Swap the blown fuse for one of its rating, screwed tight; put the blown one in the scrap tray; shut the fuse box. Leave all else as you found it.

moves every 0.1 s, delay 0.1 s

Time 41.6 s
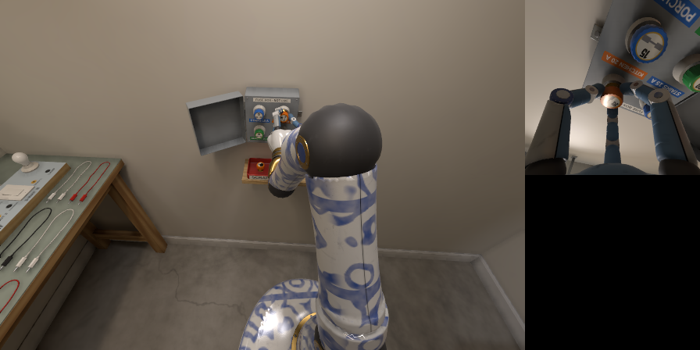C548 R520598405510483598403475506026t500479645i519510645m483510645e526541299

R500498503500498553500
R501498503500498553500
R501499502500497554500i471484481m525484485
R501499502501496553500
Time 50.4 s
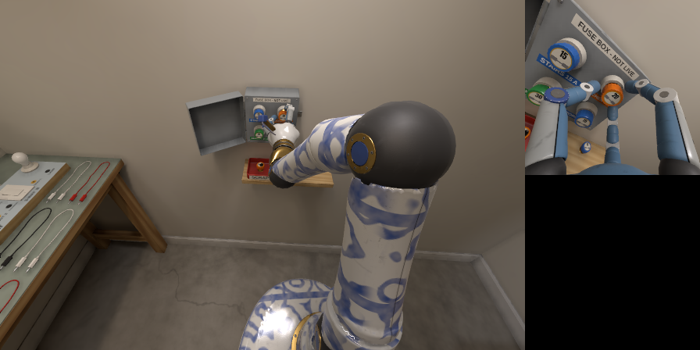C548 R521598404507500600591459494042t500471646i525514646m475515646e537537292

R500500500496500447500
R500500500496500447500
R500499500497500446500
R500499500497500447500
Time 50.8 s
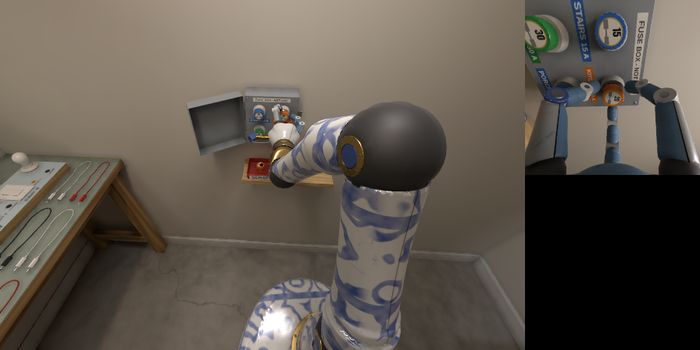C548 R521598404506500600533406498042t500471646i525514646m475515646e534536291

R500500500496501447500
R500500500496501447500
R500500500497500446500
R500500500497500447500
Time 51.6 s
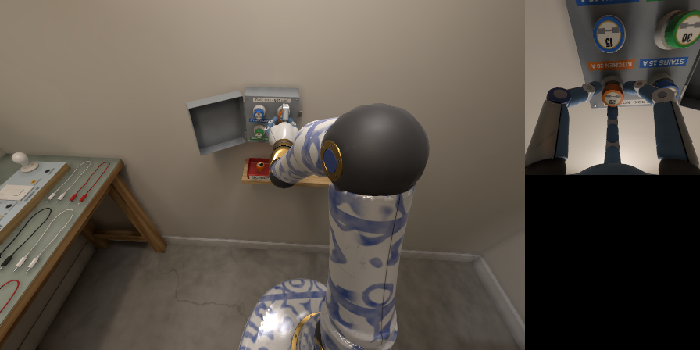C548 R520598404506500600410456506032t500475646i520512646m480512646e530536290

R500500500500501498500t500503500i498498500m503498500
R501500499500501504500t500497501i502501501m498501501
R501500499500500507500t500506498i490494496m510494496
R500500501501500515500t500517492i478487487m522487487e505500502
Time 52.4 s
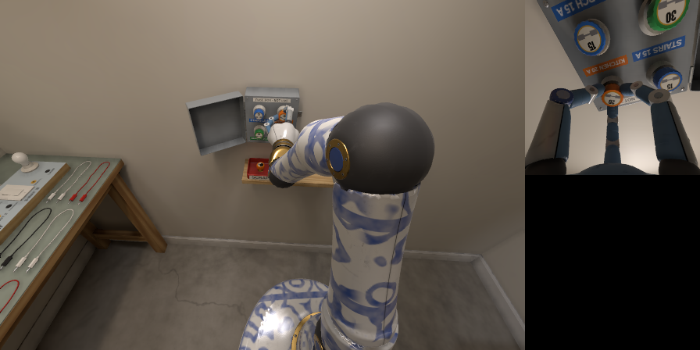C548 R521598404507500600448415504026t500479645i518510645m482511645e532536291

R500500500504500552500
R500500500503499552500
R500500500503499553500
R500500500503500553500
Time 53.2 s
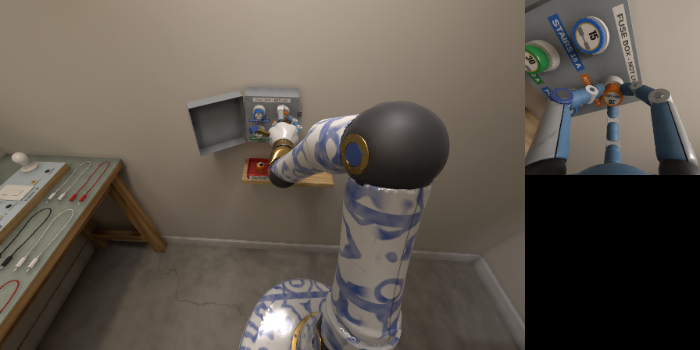C548 R520598404507500600590457494026t500479645i518510645m482511645e537537292

R500500500504500553500
R500500500504500553500
R500500500504500553500
R500499500504500553500
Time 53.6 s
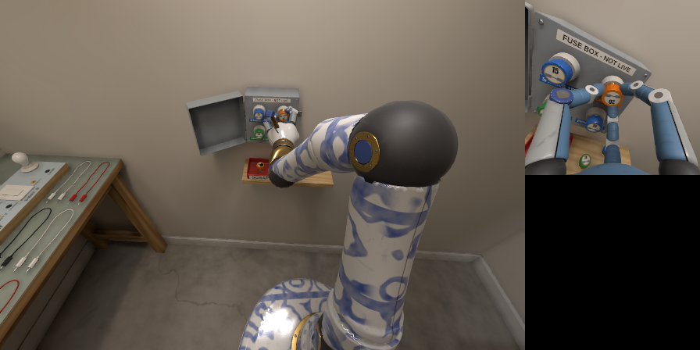C548 R520598405507500600593535493026t500479645i518510645m482511645e539537293

R500499500503500551500i472486482m526484482e511501503
R500499500503500541500
R500499500502500530500
R500500500501500517500
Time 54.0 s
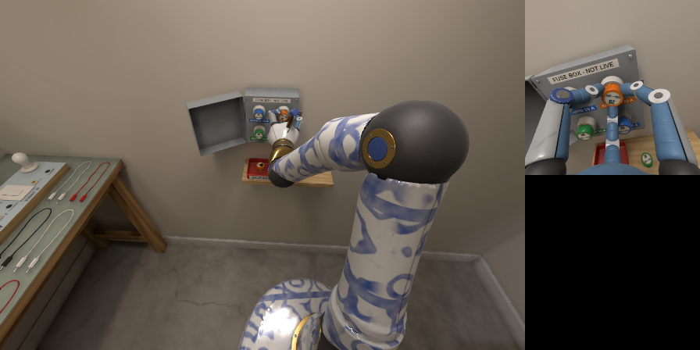C548 R521598405507500600561579495026t500479645i518510645m482510645e543538294

hold
hold
R500500499501500501500t500515493i479489488m521488488
R500500499501500502500t500505498i492496497m508496497
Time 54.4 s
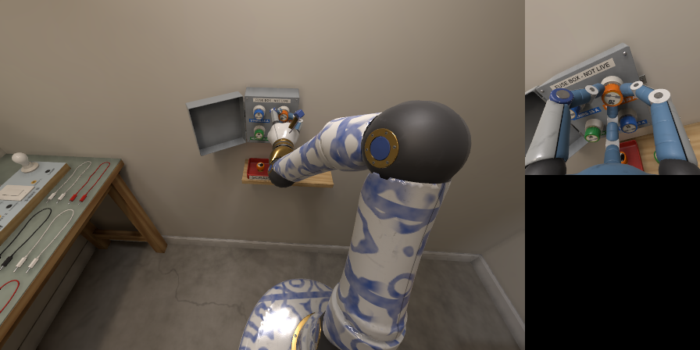C548 R520598405507500600559581496026t500479645i518510645m482510645e543538295

R500499500500500499500t500499500i500501500m499500500
R500499500499500495500t500499500i501501500m499500500
R500500500499500486500t500499500m499500500
R500500500499500476500t500498500i502500500m499501500
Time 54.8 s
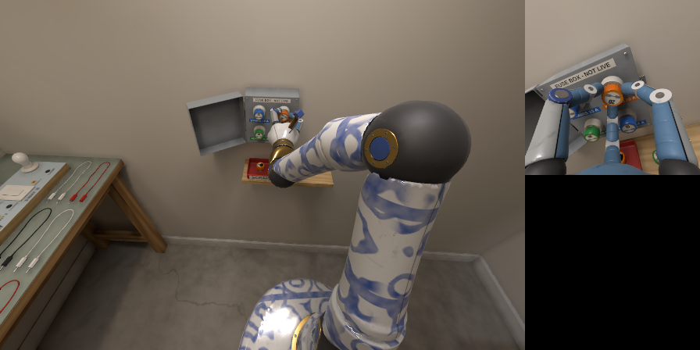C548 R520598404507500600570572495031t500476645i520512646m480511646e543538294

R500500500498500463500t500498500i502501500
R500500500497500453500i502500499m499501499
R500500500496500449500i501500499
R500500500496500447500t500499500i502501500m498501500
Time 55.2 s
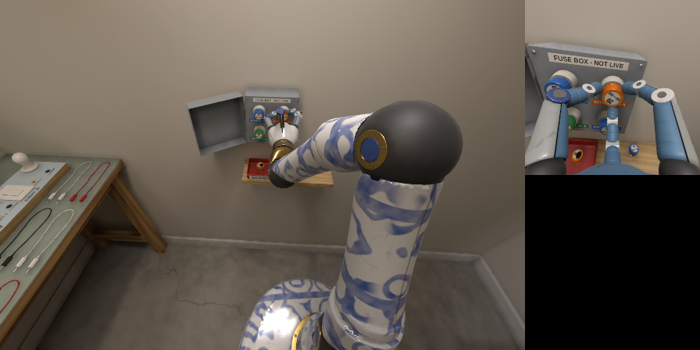C548 R520599405507500600599509493034t500475645i522512645m479512645e540537294

R500500500497500447500t500498501i502502501m497502501
R500499500497500448500t500497501i503502501
R501499500496500448500m498501501
R501500500496501448500m498501501
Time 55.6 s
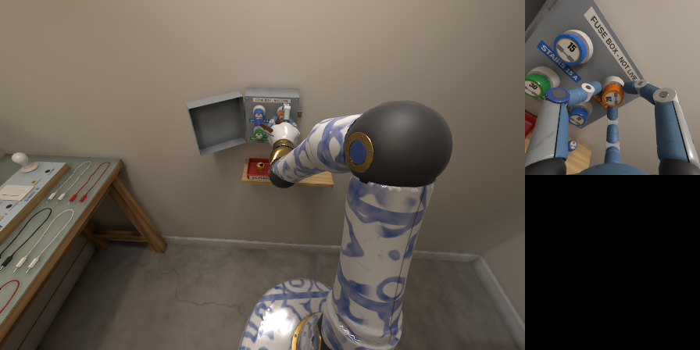C548 R520598405507500600583444495040t500472646i524514646m476514646e537537292

R500501500497500447500i501501501
R500500500497500447500
R500499499496500447500
R500500500496500448500t500499500
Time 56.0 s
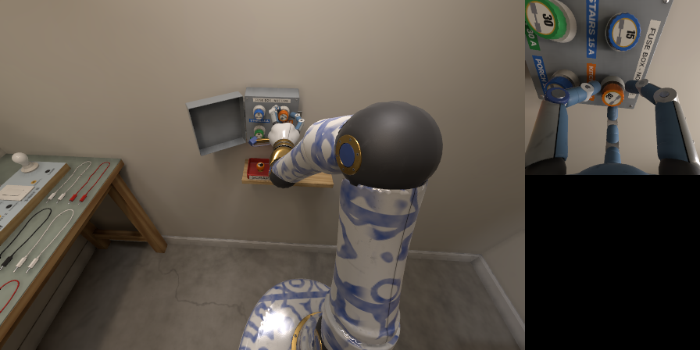C548 R520598404507500600517402499042t500472646i525515647m475514647e534537292

R500500500497500448500
R500500500497500448500
R500500500497501447500
R500500500497501449500t500502501i497498500m502498500
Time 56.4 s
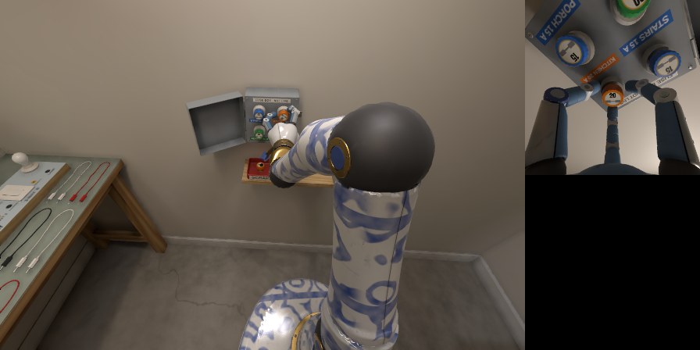C548 R520598405507500600442418504042t500471646i525515647m475515647e532537291

R500500500497500458500t500507501i493495500m504497500
R500499500498500471500t500510500i495497500m505497500
R500499500499500486500t500506500i495497500m505498500
R500500500500500497500t500501500i498499500m505498500
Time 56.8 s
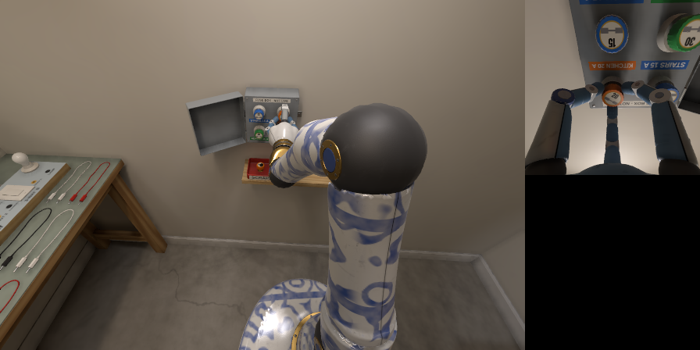C548 R521598404507500600412452506030t500478647i520512647m479512647e530537291

R500500500500500503500t500506498i494496498m506497498
R500500500500500507500t500515493i484490491m516491491
R500500500501500515500t500521489i476486485m523486485
R500500500502500523500t500518491i479488487m520487488
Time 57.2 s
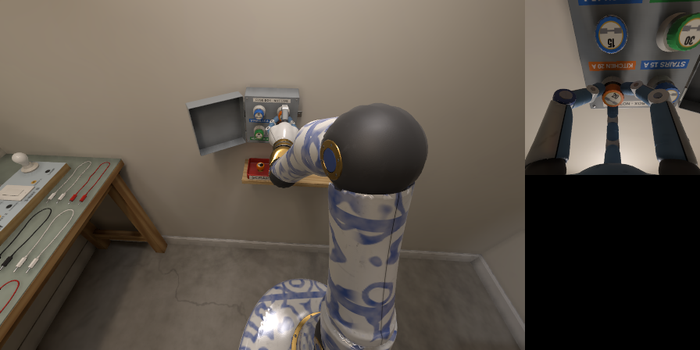C548 R521598405507500600419442505027t500480646i519511646m481511646e530537291

R500500499502500535500t500516492i480489489m518488489
R500499499503500546500
R500499499503500550500m519488489
R500499499503500551500
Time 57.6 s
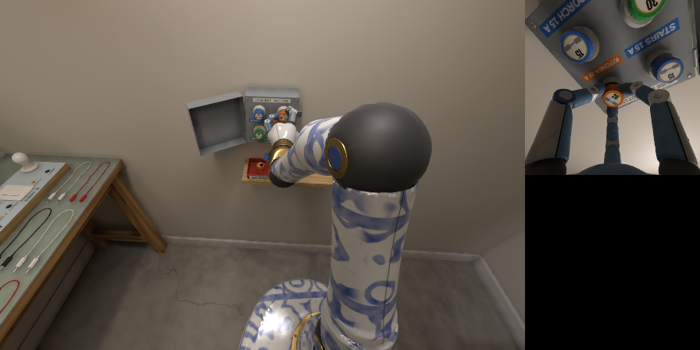C548 R521599405507500600468405502027t500480646i518511646m481511646e532537291

R500499499504500551500
R500499499504500551500
R501499499503500551500
R501499499503500551500e509501502
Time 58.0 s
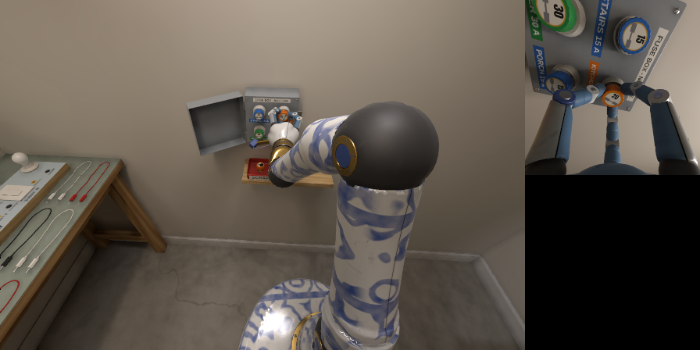C548 R520598405507500600542409497027t500479646i518511646m481511646e534537292

R501499499504500551500
R501500499504500551500
R501500499503500550500t500518492i480488489m519488489
R501500499503500550500
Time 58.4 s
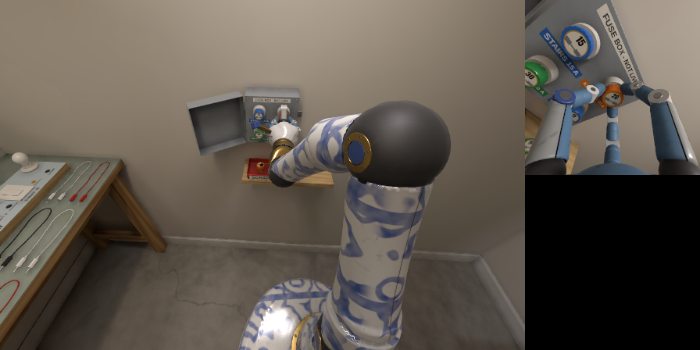C548 R520598405507500600593465494027t500479646i519510646m481511646e538537293

R501500499503500546500
R501500499503500542500
R501500499503500536500
R501499499502500530500t500517492i478491488m517485489
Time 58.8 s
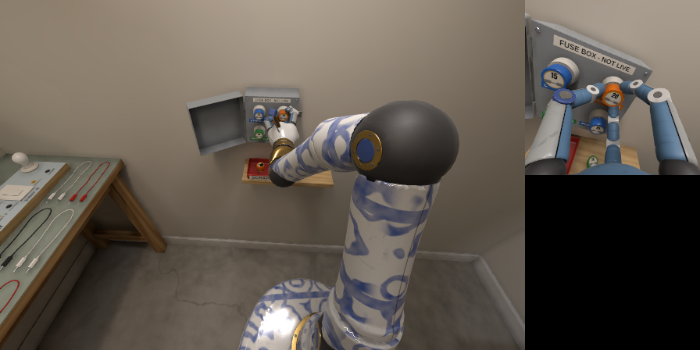C548 R520598405507500600595532494027t500479646i521507646m483513646e540537294

R501499499501500526500
R501500499501500523500i476495489m514482490
R501500499501501518500
R501500499501501513500i476498489m513481490
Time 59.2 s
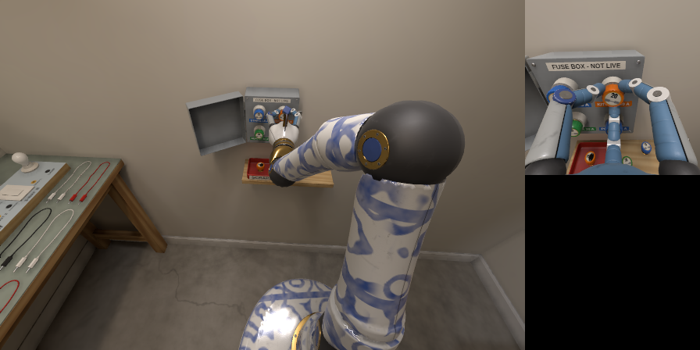C548 R520598405507500600581558494027t500480646i522505646m483514646e541538294

R501500499501500508500
Rt500516493i474500489m512480490
hold
Ri473502489m512479490
hold
Rt501515493i473504489m511478490
Rt501511495i480500492m511486493
R501500499500500499500t500504498i493500498m503494498
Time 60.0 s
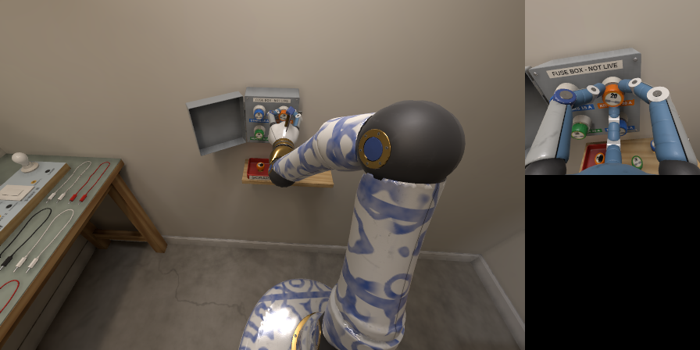C548 R520598405507500600579561495027t500480646i521506646m483513646e542538294

R501500499500500498500t500499500i501500500m500501500
R501500498500500498500t500499500i501501500m499501500
R501500496t500499500i502501500m499501500
R500500491500500501500t500498500i502502500m498501500
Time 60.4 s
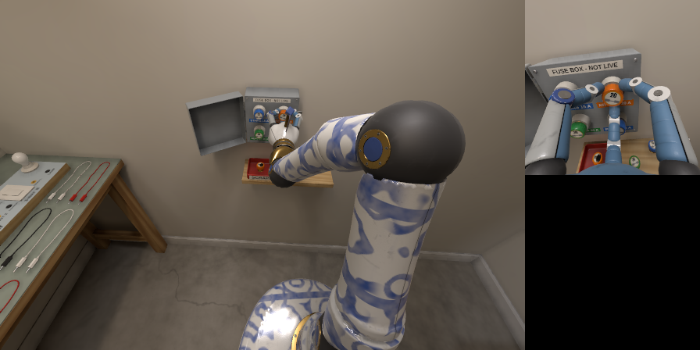C548 R521598404507500600580560495032t500477647i523506646m481515646e542537294

R499500485t500494500i504504500m495502500
R495500480500501498500t500488499i507508500m490504500
R490500477500501493500t500485499i511511500m485505500
R481500478500501483500t500484500i513512500m483507500
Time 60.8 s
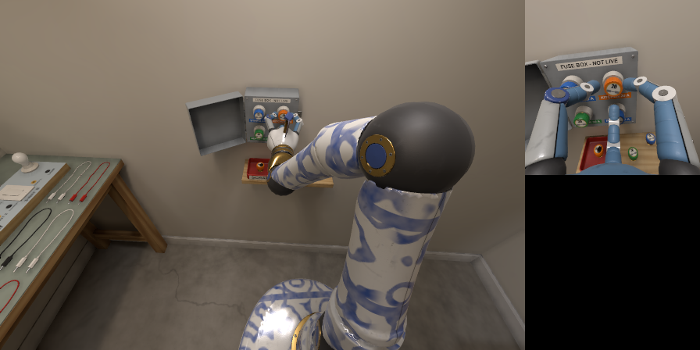C548 R517598395507499600584554494057t500463646i532515647m469519647e539535289

R474499480500502475500t500483500i515512500m483508500
R470499483501503470500t500483500i515511500m483509500
R468499486501503467500t500483500i516510500m483509500
R467500488500504465500t500485500i514509500m486508500
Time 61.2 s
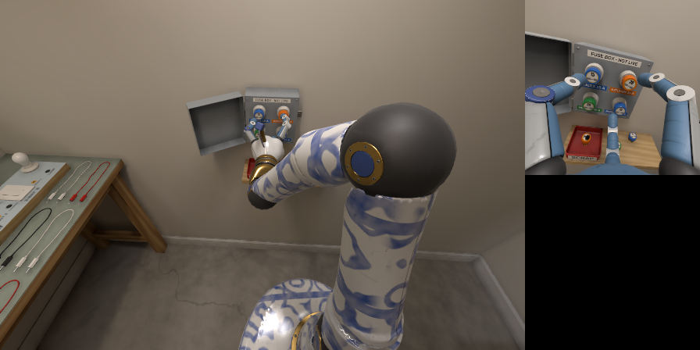C548 R506598388509495599598516491096t500444647i548527647m451528647e534536290

R467499489500505465500t500490500
R466500490499506465500m496502500
R467499492498507466500
R467499494498509466500
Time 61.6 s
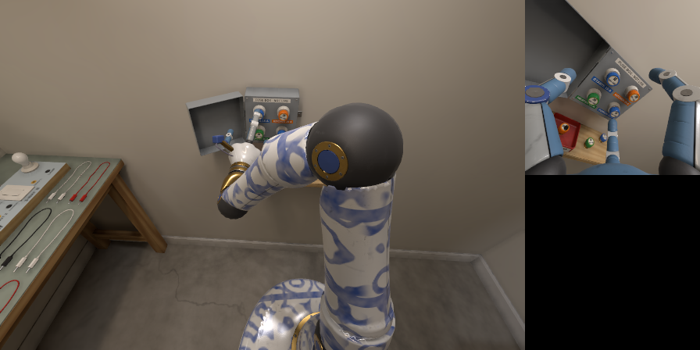C548 R491598384515491598592465483116t500434647i557533647m443533647e525539295

R468499495498510466500e476515518
R468500497497511467500
R469500498496512468500
R468500499494513467500
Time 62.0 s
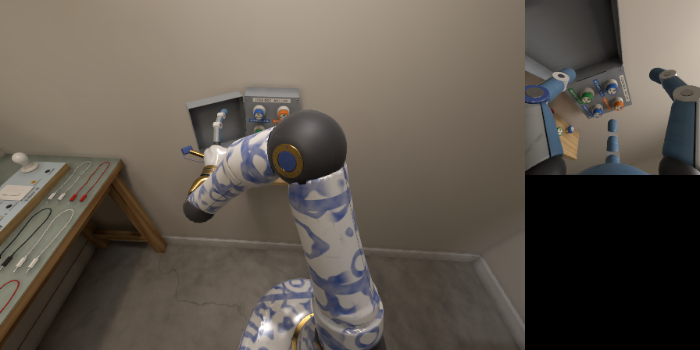C548 R476597382527485595554421472116t500434647i557533647m443533647e513547302

R469499501493515468500
R470499503493516470500
R471500505491517470500
R472500506490517471500e463527501
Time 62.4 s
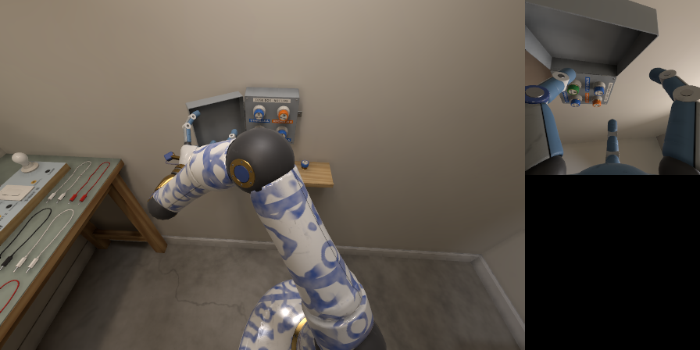C548 R465597384541481589512404474116t500434647i557533647m443533647e499557306

R473500508489518472500e460530495
R474498510488518473500e462533494
R477496513486519474500
R483494519485519475500
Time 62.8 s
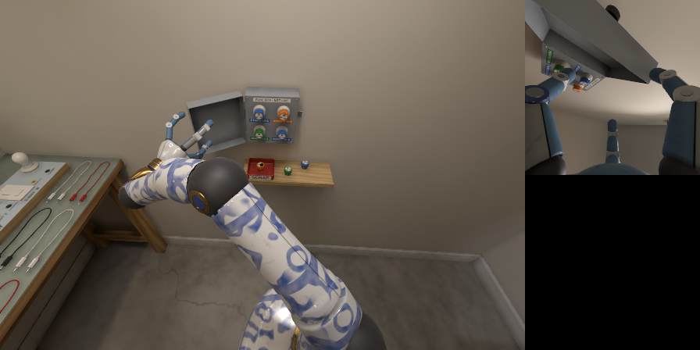C548 R454596388557477579467406496116t500434647i557533647m443533647e482572305

R491494524486516478500
R502492524491511485500
R510492521496505492500
R512494515
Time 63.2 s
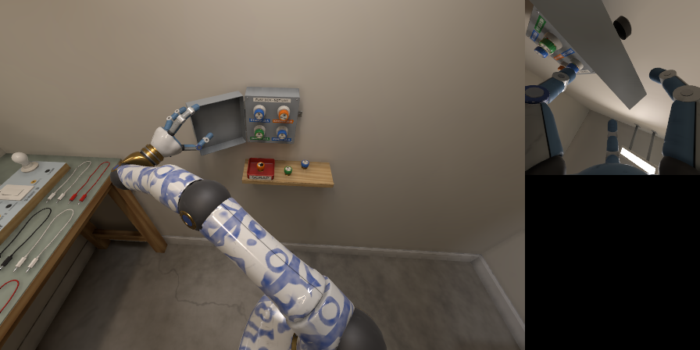C548 R454593397565474571448416517116t500434647i557533647m443533647e477585309

R509496510
R504498505
hold
R501499501
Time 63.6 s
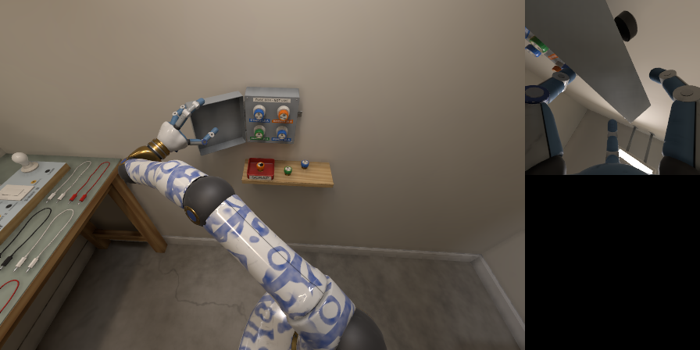C548 R456592399565474571448417517116t500434647i557533647m443533647e478584310

hold
hold
hold
R505500489498499502500
R510499476496499504500
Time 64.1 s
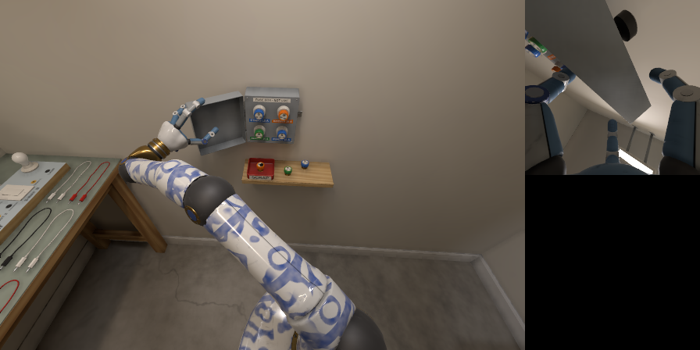C548 R456592399565474572448416517116t500434647i557533647m443533647e480581309

R515497464493498506500e516453481
R518497459490497508500e520447473
R523497458489497510500
R526497461489497510500
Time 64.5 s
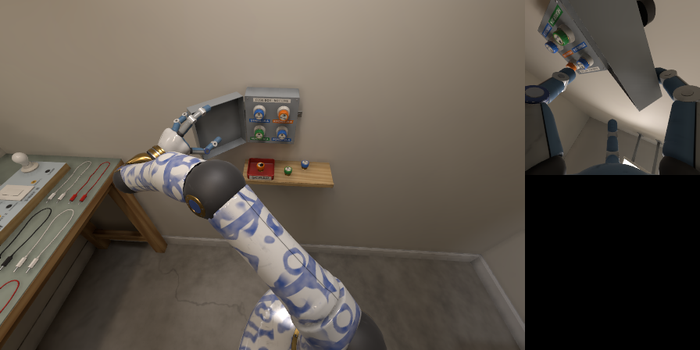C548 R464592382563491578456414526116t500434647i558533647m443533647e489559299

R530497466488498509500
R533497469488498509500
R536498473488498510500
R538497478488498509500
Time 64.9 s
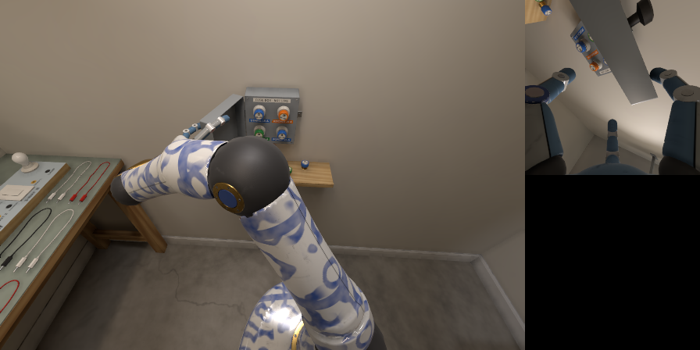C548 R478592368558513580466414538116t500434647i558533647m443533647e506542289

R540497483489498508500
R542498486490499507500
R543499489496502503500
R541500493502504499500
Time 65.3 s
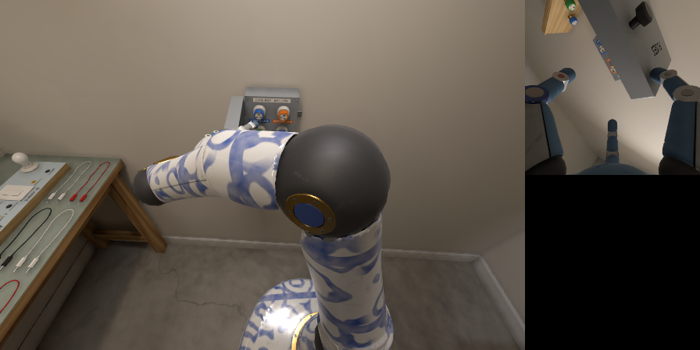C548 R494591362554527579472417548117t500434647i558533647m443533647e522533276

R540501499504506497500
R541500503504507496500
R540500507505506496500
R538500512505506496500
